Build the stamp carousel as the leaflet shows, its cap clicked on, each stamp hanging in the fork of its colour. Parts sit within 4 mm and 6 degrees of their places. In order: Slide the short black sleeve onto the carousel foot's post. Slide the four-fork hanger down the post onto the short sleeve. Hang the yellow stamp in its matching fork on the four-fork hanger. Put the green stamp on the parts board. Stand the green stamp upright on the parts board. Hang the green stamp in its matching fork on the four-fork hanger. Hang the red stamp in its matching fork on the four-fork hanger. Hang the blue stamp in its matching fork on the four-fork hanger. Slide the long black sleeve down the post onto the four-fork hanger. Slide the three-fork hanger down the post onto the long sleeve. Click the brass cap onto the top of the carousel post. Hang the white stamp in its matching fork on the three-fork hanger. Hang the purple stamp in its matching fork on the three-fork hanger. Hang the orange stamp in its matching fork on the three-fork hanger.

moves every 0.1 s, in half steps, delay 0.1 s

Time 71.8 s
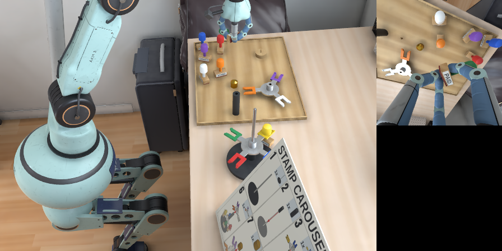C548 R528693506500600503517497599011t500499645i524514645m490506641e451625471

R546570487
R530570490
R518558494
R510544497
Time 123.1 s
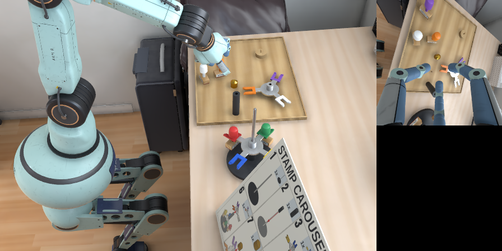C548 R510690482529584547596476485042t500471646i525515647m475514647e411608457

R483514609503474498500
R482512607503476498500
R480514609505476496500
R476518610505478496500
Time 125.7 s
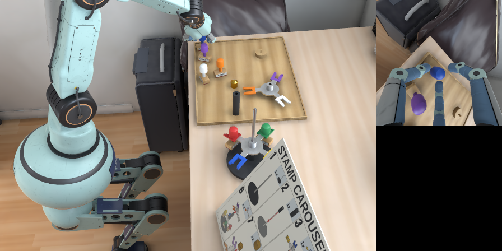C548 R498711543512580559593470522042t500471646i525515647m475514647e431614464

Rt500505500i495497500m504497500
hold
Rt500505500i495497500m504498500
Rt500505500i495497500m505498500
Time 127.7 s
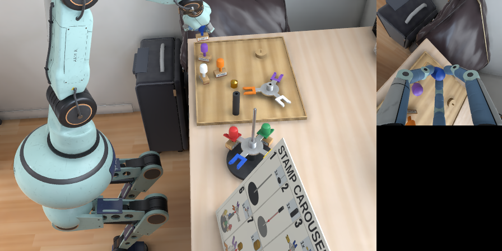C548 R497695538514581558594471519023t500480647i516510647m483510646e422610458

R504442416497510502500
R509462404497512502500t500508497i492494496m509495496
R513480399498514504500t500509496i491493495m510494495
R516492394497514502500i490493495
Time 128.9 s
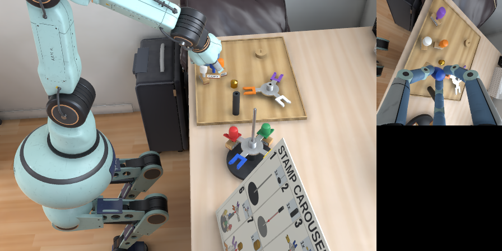C548 R505692473526584548596476488022t500480646i516509646m483510646e410608459

R488526396498522501500
R479526395498522501500
R472524398497522500500
R464522399497522500500
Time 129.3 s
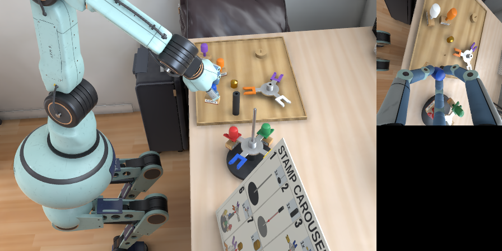C548 R501697450533584542593477473022t500480646i516509646m483510646e411608462

R463520400498522501500
R464520399498522501500
R469518398499522498500
R475514396499520498500
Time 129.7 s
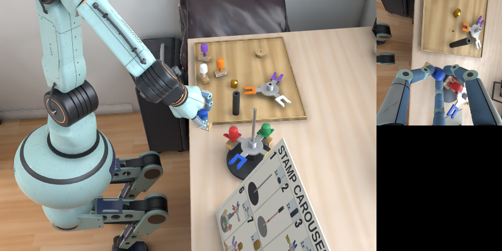C548 R494700428540584536588476458022t500480646i516509646m483510646e415609462

R491514393499520498500
R508512393498520497500
R529510397498518497500
R547510403498518497500
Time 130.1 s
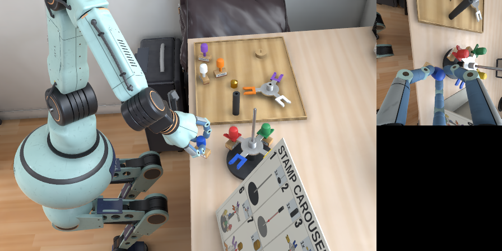C548 R495702406546583530581474447022t500480646i516509646m483510646e424611452

R559508419499516498500
R564506435498514497500
R554504456498510497500
R536502477498508497500
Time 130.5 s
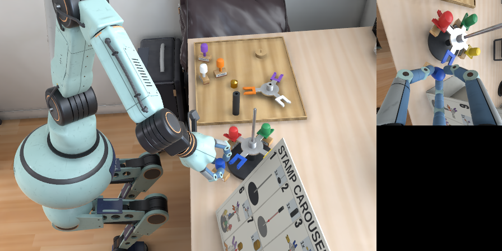C548 R506704392550583525575473440022t500480646i516509646m483510646e431614442

R520502490
Rt500509496i491494496m509493496
hold
hold
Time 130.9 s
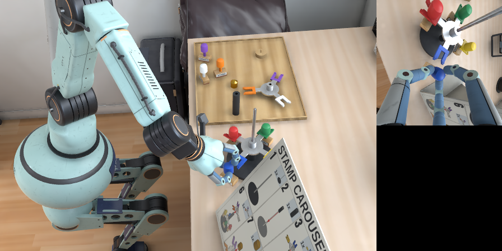C548 R510704390551583523573472438022t500480646i516509646m483510646e433615440

Rt500507497i495495497m506495497
hold
hold
R506500508500498503500
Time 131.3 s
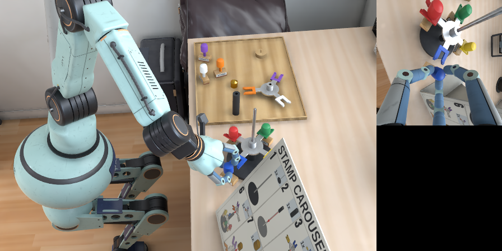C548 R510704390551583523573472438022t500480646i516509646m483509646e433615440

R512500516498496507500
R518500524496494508500
R522500528496496508500
R523500530499498506500
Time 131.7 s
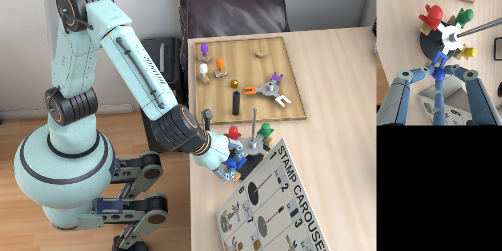C548 R513704395546586523577474441022t500480646i516509646m483509646e434615441

R522502528
R517506519
R510508513
R504506505
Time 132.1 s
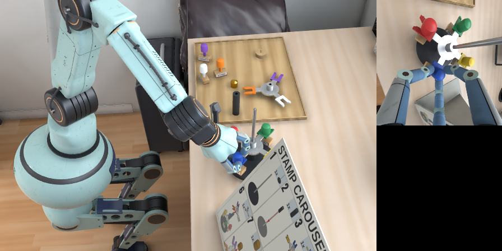C548 R517705399545586523577475441022t500480646i516509646m483509646e435615442

hold
hold
Rt500504499i497498499m503498499
R500502500t500501500i499500500m500500501
Rt500498500i502501500m498501500
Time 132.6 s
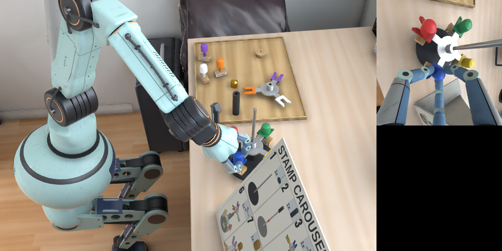C548 R517705399545586523577475441023t500480647i516509646m483510646e435615442

Rt500496500i504502500m496502500
Rt500496499
hold
Rt500499500m496501500
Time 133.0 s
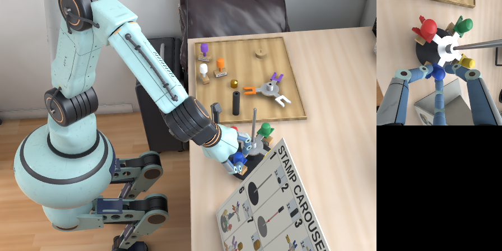C548 R517706399545586523577475441029t500476647i519511647m481511646e435615442

Rm496501500
hold
Rm496501501
hold
hold
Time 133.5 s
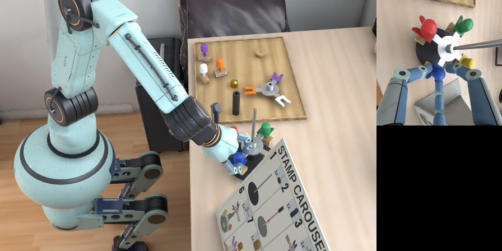C548 R517706399545586523577475441032t500475647i520512647m479512646e435615442

R496486498t500497500i504502500m494502501
R493472498t500498500i503502500
R488462504497498500500m498501500
R485458517494498499500m502500500
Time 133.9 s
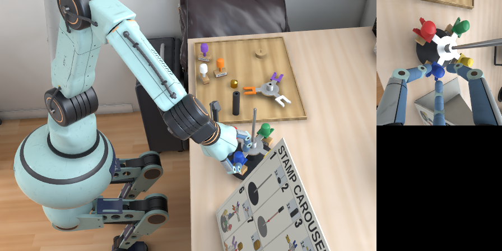C548 R516702399545586523577475441039t500473647i523513647m474514647e433614444

R482452539489500499500
R485446562485498497500
R501448580481498495500
R519458587478498494500
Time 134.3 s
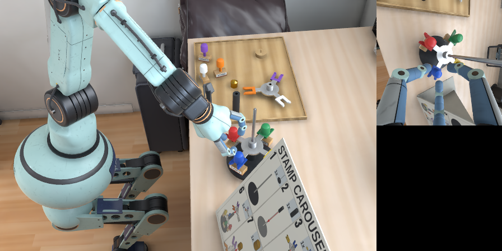C548 R513692407547587517577469444038t500473647i523513647m476514647e425611453

R536474589475498497500
R543490591472498496500
R538502595472496494500
R526510599472496494500
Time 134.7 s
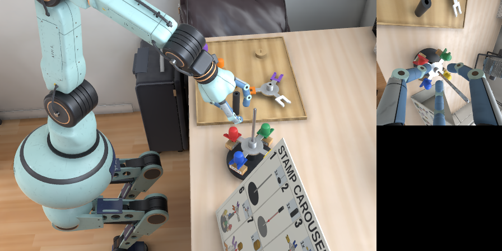C548 R521686428550587499576455454038t500473647i523513647m476514647e412608460

R507520601474498495500
R492528597475498494500
R483536586478496494500
R481540573484498495500
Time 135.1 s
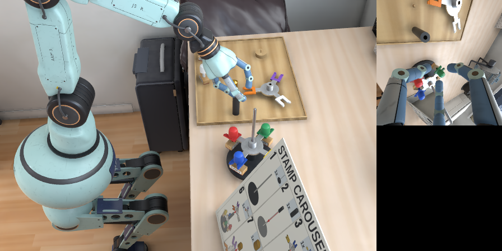C548 R522691448554583483575444465038t500473647i523513647m476514647e408607456

R486536551489498496500
R493526531493498498500
R497512512
R500504503
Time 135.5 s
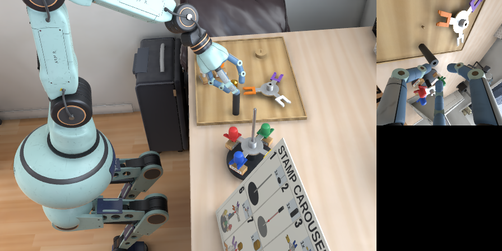C548 R520698458556580478574440471038t500473647i523513647m476514647e410608455

hold
hold
hold
hold
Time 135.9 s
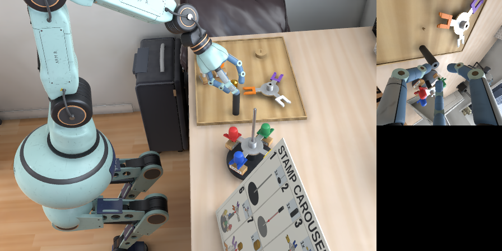C548 R520698458556580478574440471038t500473647i523513647m476514647e410608455

hold
R502512499500502500500
R503526500
R503536500
R503540500
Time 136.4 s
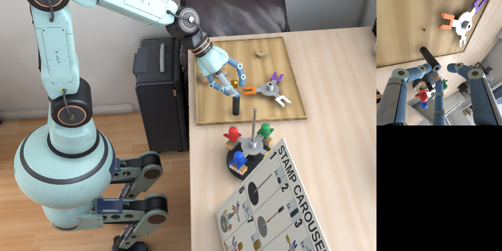C548 R520703458556580478574440470038t500473647i523513647m476514647e413608455

R503536500
R500530500
R497516500
hold
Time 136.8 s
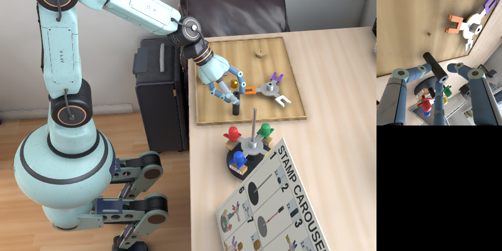C548 R520709458556580478574440470038t500473647i523513647m476514647e416609456

R500500500
Rt500505500i495497500m505497500
hold
Rt500505500i495497500m505497500
Rt500505500i495497500m505497500
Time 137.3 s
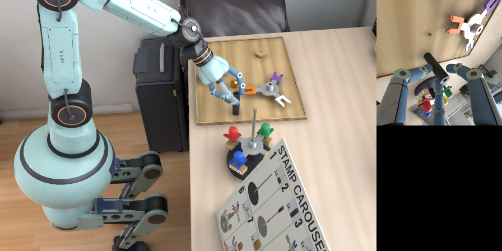C548 R520709458556580478574440470029t500477647i519511647m480511647e416609456

Rt500505500i495497500m505497500
Rt500505500i495497500m505497500
Rt500501500i497499499m502499499
Rt500504498i493496496m506497497
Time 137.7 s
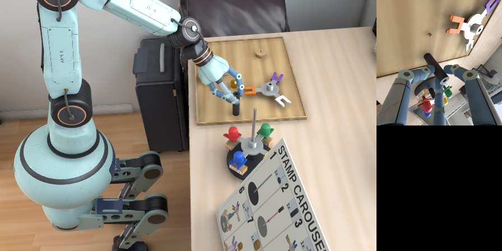C548 R520709458556580478574440470021t500482647i516510648m483509648e416609456

Rt500507496i489494493m510494494
Rt500509495i488493493m512493493
Rt500508496i489494494m512494494
hold
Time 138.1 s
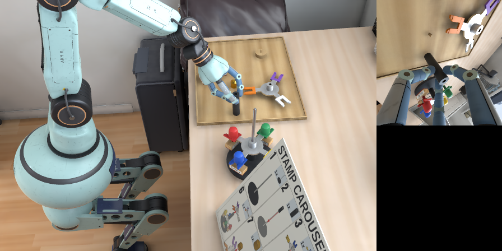C548 R520709458556580478574440470019t500482646i515508646m484508646e416609456

Rm511495495
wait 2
R502484499
R502466496
R504444479
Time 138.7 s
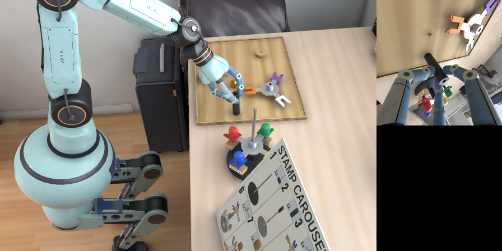C548 R520707458556580478574440470019t500482646i515508646m484508646e414608456

R508426461501500502500
R511414449501500504500t500506498m512496495
R513410445501500504500
R513406442501500504500
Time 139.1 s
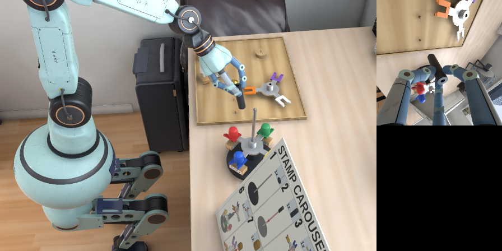C548 R522690449554581478575442470018t500484645i515508646m484508646e407607456

R512406440502500506500i488496495m512496494
R512406437505500509500
R513410435504500512500
R512416430503498510500
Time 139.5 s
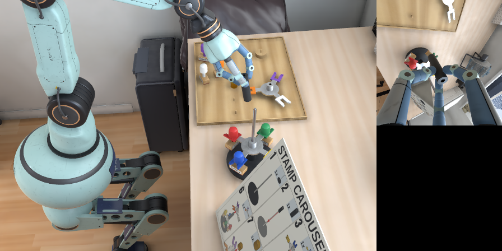C548 R524672438550584480578446468017t500484646i515508646m485508646e407608459

R511420423503500508500
R510432421501500504500
R508442423500500503500
R507460437i487497494
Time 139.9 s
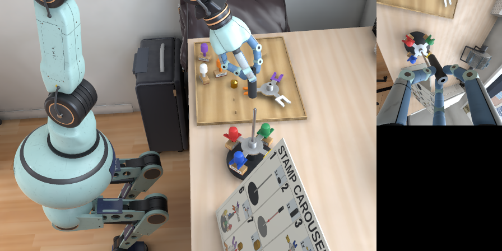C548 R526655422545588483581452468017t500484646i515508646m485508646e415609459

R504478456
R501492479
hold
hold
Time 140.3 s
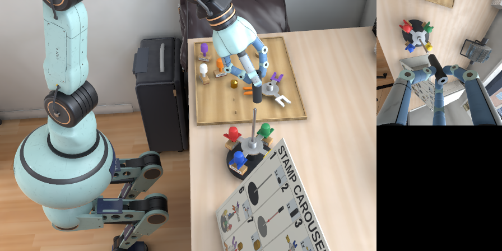C548 R527649412545588483582452467017t500484646i515509646m485509646e421610457

hold
hold
hold
hold
R502508499501500504500
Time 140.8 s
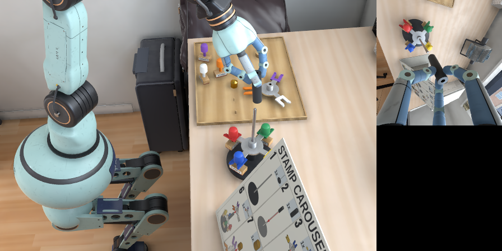C548 R527649412545588482582452467017t500484646i515509646m485509646e421610457

R504518499502500509500
R506526498504500512500t500504498m513497495
R504530499504500512500
R503526500
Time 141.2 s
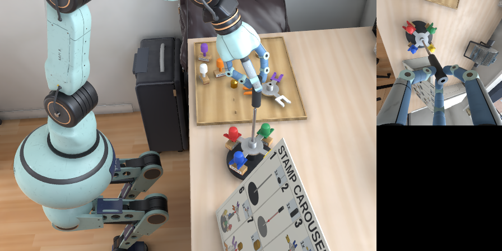C548 R527654412538591484585459467018t500484646i515509646m485509646e425611455

R500526500m513496494
R498534501
R500548500
R500562500
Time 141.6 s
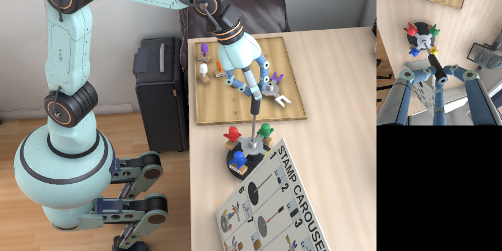C548 R528662412537592485585460467018t500484645i515509646m485509646e425611455

R500572500
R498576501
R498576501
R500566500
